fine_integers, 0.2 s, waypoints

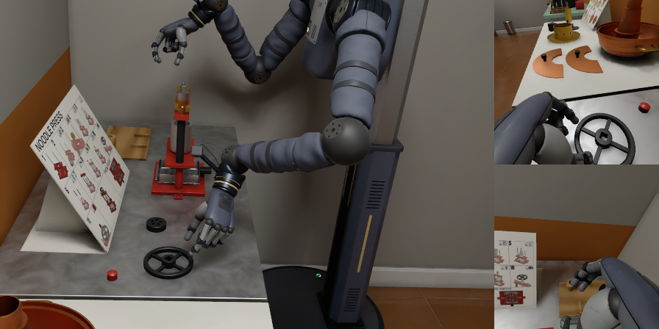R 509 -142 327, 16 42 -90, 91 -40 -3, 45, tips 15 16 125, 24 77 125, 6 77 125, -10 40 66, -22 39 59. L 425 405 54, 53 9 -84, 16 -99 0, 29, tips 15 -16 124, 15 -77 126, 6 -43 74, -10 -40 66, -22 -39 60. Base. Camera 456 1421 738, -12 -90 -42, -99 9 9
50917,-14172,32708,-23677,-15314,-5296,4532,1475,1638,12473,2378,7671,12543,632,7670,12519,-979,4042,6596,-2167,3922,5947,42528,40465,5442,-29629,-2408,-8587,2902,1500,-1632,12428,1478,-7718,12563,636,-4349,7434,-990,-4026,6596,-2155,-3924,5967,0,0,0

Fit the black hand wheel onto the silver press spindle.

50905,-14168,32643,-23682,-15292,-5321,4590,1427,1640,12392,2380,7661,12541,561,7686,12516,-982,4011,6527,-2151,3923,5958,43950,40662,4508,-29660,-2170,-8663,2721,1432,-1649,12482,1478,-7523,12563,607,-4353,7479,-1025,-4019,6644,-2118,-3925,6036,-19,0,3
